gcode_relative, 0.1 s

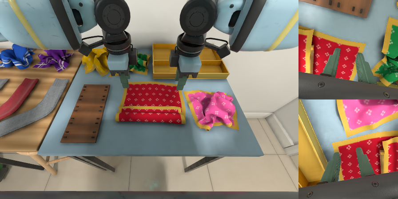R 543 -102 48, 0 1 -100, -100 0 0, 32. L 550 80 51, 1 -1 -100, 100 0 1, 32. Base. Head 0 54. Camera 245 0 362, 58 0 -81, 0 -100 0

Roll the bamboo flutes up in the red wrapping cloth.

T1 G91 G1 X4.0 Y-0.8 Z-4.9 A0.0 B0.1 C-0.2 S32.4
T2 G91 G1 X4.3 Y0.5 Z-5.0
